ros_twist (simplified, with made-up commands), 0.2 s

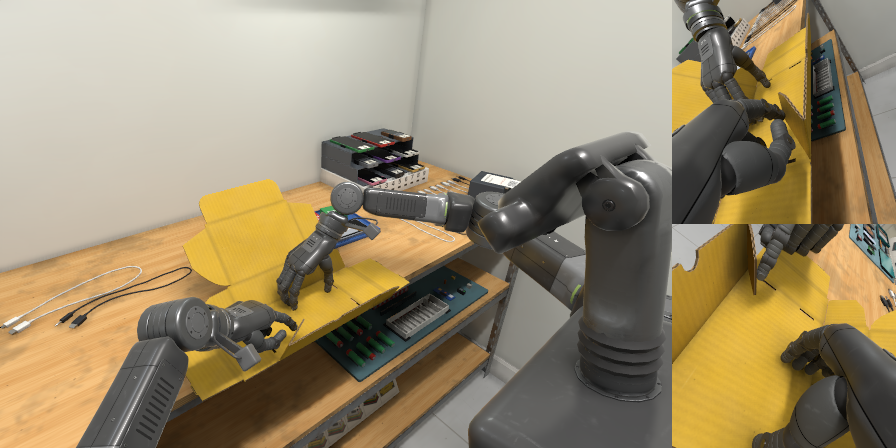R 607 -35 837, 0 0 -100, 4 100 0, 77, tips 15 1 124, 20 92 126, 4 92 125, -13 95 122, -27 94 107. L 521 131 847, 7 -23 -97, -29 92 -24, 0, tips 33 -78 95, 28 -112 121, 6 -40 64, -10 -38 59, -22 -37 55. Base. Camera 53 392 1384, 66 -59 -47, -66 -75 3

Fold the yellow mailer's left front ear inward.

right_twist: {linear: {x: 0.000, y: 0.000, z: 0.000}, angular: {x: 0.00, y: 0.00, z: 0.00}}
right_gripper: {position: 0.077}
right_thumb: {thumb_x: 0.000, thumb_y: 0.000, thumb_z: 0.000}
right_index: {index_x: 0.000, index_y: 0.000, index_z: 0.000}
right_middle: {middle_x: 0.000, middle_y: 0.000, middle_z: 0.000}
right_ring: {ring_x: 0.000, ring_y: 0.000, ring_z: 0.000}
right_little: {little_x: 0.000, little_y: 0.000, little_z: 0.000}
left_twist: {linear: {x: 0.104, y: 0.093, z: 0.083}, angular: {x: 0.00, y: 0.00, z: 0.00}}
left_gripper: {position: 0.000}
left_thumb: {thumb_x: 0.000, thumb_y: 0.000, thumb_z: 0.000}
left_index: {index_x: 0.002, index_y: 0.007, index_z: -0.001}
left_middle: {middle_x: 0.000, middle_y: 0.000, middle_z: 0.000}
left_ring: {ring_x: 0.000, ring_y: 0.000, ring_z: 0.000}
left_little: {little_x: 0.000, little_y: 0.000, little_z: 0.000}
cmd_vel: {linear: {x: 0.000, y: 0.000}, angular: {z: 0.00}}
